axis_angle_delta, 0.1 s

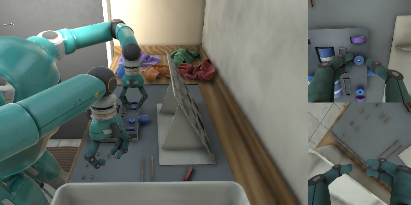R 379 -281 134, 0 0 -100, 69 73 0, 29, tips 0 -24 130, 12 22 130, -12 22 131. L 421 144 67, 0 -1 -100, 100 -9 0, 30, tips 0 24 145, 12 -23 147, -12 -23 146. Base. Camera 490 -807 606, 2 87 -49, 100 -2 0

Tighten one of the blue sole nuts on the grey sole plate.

right position: 0.0 0.0 -0.1; rotation: 0.08 0.99 0.08 0.1; gripper: 2.9; thumb: 0.0 0.0 0.0; index: 0.0 0.0 0.0; middle: 0.0 0.1 0.0
left position: 0.0 0.1 -0.1; rotation: 0.01 0.02 1.00 29.5; gripper: 3.1; thumb: 0.0 0.0 0.0; index: 0.0 0.0 0.0; middle: 0.0 0.0 0.0
base: 0.0 0.0 0.0
